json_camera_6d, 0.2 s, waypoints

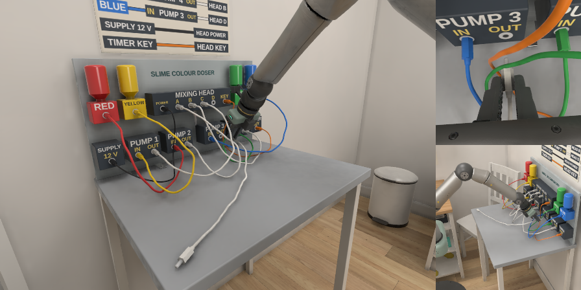R 51 -30 829, -32 66 68, 79 -21 58, 13. Camera 287, -4 -96 -28
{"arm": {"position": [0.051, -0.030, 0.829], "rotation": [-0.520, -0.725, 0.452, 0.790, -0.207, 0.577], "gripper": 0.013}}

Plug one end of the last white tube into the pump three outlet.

{"arm": {"position": [0.055, -0.027, 0.835], "rotation": [-0.520, -0.725, 0.452, 0.790, -0.207, 0.577], "gripper": 0.000}}
